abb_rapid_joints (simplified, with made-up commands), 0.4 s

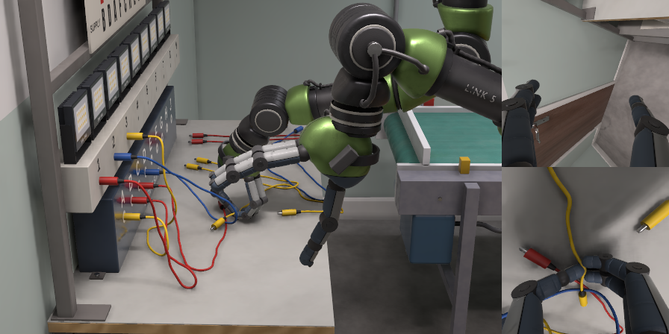R joints 10 -7 84 -14 -41 -150, 458 -293 2, 2 8 -100, -86 50 3, 0, tips 0 -10 130, 12 4 132, -12 4 132. L joints 6 -25 140 0 -109 0, 389 252 260, 71 7 -70, -70 -7 -71, 126, tips 0 75 145, 12 -74 147, -12 -74 147. Torso joints 733. Base. Camera 367 1064 645, 5 -93 -37, -100 -4 -2
T_ROB_R: MoveAbsJ [10.0,-6.9,84.4,-14.1,-40.6,-150.3], v10, fine, tool0;
T_ROB_R: g_MoveTo 0.0;
T_ROB_R: Set_thumb [0.0,-10.1,130.2];
T_ROB_R: Set_index [11.5,4.0,131.8];
T_ROB_R: Set_middle [-11.5,4.5,132.1];
T_ROB_L: MoveAbsJ [5.6,-25.5,140.0,-0.1,-109.0,0.1], v10, fine, tool0;
T_ROB_L: g_MoveTo 126.1;
T_ROB_L: Set_thumb [0.0,75.2,145.4];
T_ROB_L: Set_index [11.5,-74.0,146.5];
T_ROB_L: Set_middle [-11.5,-74.1,146.5];
Set_torso [732.6];
Set_base [0.0,0.0,0.0];

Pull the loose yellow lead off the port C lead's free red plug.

T_ROB_R: MoveAbsJ [10.0,-6.9,84.0,-14.0,-40.6,-150.3], v10, fine, tool0;
T_ROB_R: g_MoveTo 0.3;
T_ROB_R: Set_thumb [0.0,8.8,117.4];
T_ROB_R: Set_index [11.5,-9.0,121.8];
T_ROB_R: Set_middle [-11.5,-8.6,122.1];
T_ROB_L: MoveAbsJ [5.6,-25.4,140.0,-0.1,-109.2,0.1], v10, fine, tool0;
T_ROB_L: Set_index [11.5,-74.1,146.5];
